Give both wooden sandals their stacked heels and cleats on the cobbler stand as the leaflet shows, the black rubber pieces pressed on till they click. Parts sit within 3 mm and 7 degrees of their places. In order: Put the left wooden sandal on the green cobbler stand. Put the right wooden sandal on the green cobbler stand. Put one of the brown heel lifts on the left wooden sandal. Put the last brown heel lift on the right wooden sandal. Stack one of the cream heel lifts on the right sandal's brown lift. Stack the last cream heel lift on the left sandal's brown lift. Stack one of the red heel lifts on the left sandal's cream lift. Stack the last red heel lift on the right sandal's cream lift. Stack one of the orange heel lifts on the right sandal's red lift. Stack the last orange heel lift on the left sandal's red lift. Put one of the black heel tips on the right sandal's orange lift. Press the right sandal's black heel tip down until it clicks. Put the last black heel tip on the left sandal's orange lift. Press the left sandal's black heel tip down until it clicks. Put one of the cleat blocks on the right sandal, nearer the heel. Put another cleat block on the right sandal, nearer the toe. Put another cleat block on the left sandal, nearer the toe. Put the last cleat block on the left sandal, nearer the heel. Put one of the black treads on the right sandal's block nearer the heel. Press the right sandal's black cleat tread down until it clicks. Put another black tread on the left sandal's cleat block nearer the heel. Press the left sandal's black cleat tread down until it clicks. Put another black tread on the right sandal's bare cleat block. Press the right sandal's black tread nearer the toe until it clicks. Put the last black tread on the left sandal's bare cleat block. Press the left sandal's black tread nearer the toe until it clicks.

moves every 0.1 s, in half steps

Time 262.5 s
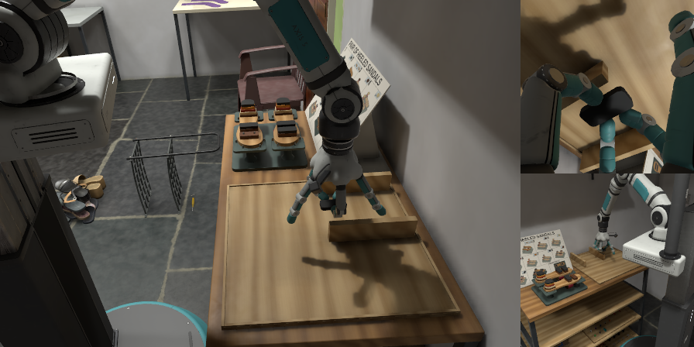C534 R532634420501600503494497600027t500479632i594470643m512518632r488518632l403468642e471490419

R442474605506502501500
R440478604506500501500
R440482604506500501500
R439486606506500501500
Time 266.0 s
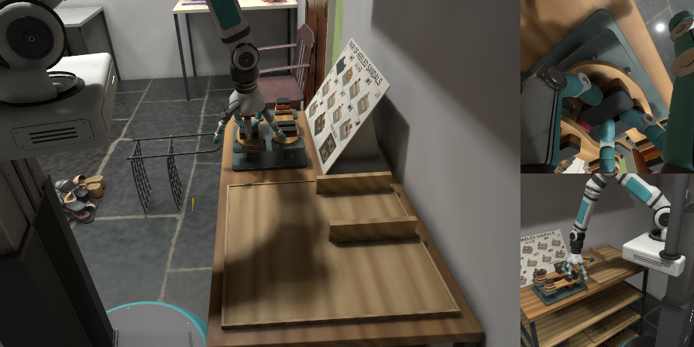C534 R487635507500599517497483598027t500479632i594470643m513518632r487517633l404469642e451483467

Rm501501500r500501500
Rt500499500r499501500l498499499
Rt500499500m501501500r499501500
Rt500497500i501500499m502503500r497503500l499499499
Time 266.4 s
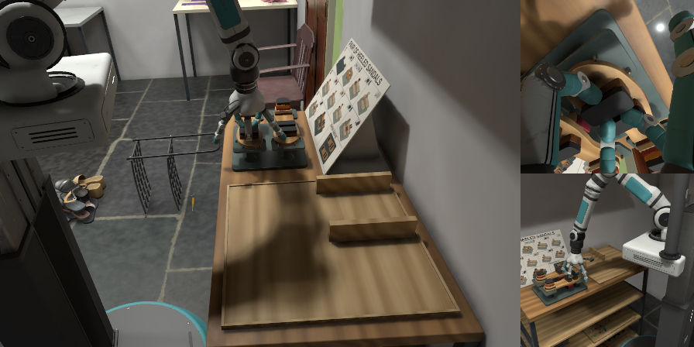C534 R487635507500599517497483598030t500477632i594470643m514519632r487519633l403468642e451483467

Rt500496500m503503500r497503500
Rt500497500m503503500r497503500
Rm502503500r498503500
R498498499m502503500
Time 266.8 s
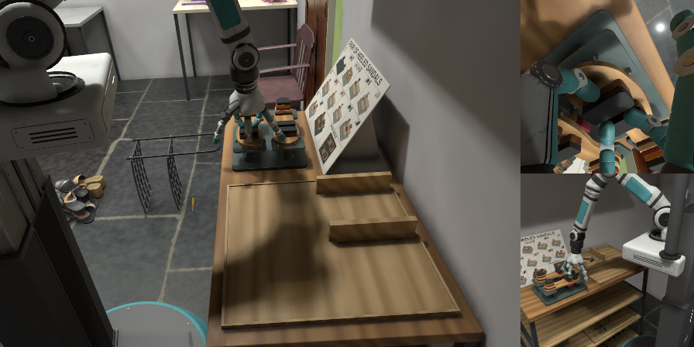C534 R487635507500599517497483598037t500474632i594470642m516521632r484522632l404468643e451483467

hold
Rm501501501
Rm500501501
Rm500500501r501500500
R499496497r501500501
R499492497m499500501
R498486496i504499498m499499500l494499496
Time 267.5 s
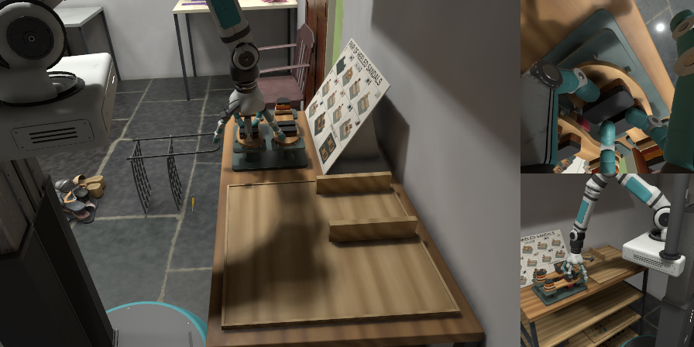C534 R487635507500599517497483598039t500473632i594470642m517523633r484522633l405468643e450482466

R497482498499500502500i511496494r500499500l491497494
R497488498490500501500i513496492m499499500l487496490
R498496499478500498500i511496492l490497492
R499500497473502498500i508497493r501499500l488497490
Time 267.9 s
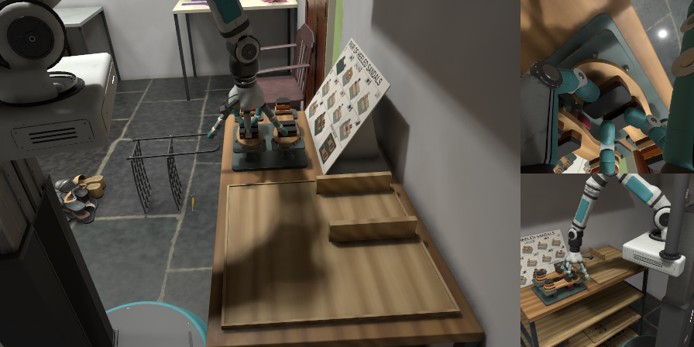C534 R486633507499599512498488599037t500473632i607466635m516522633r484522633l397466638e449482468

R499498497479502499500t500504500m498497500r503496500
R500498496t500507500m496494500r505494500
Rt500510500m494492500r506492500
R499498497t500510500m493491500r503495500
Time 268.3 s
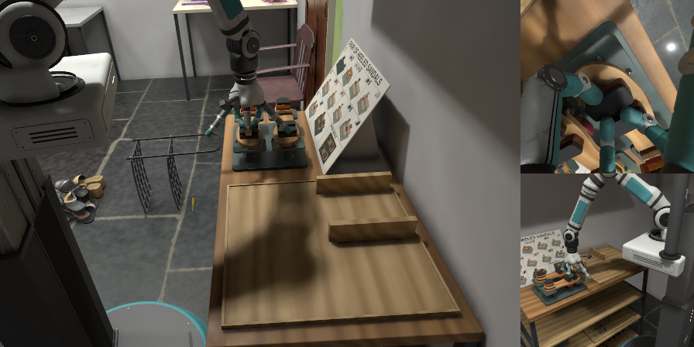C534 R487633506500600500498500600024t500480633i612463629m512517633r488516633l388464630e448483470

Rt500504500m497496499r503495499
Rt500504500m497496499r503496499
Rt500502498m499498498r502497498l501500500
Rt500501500m500500501r501500500l500500499
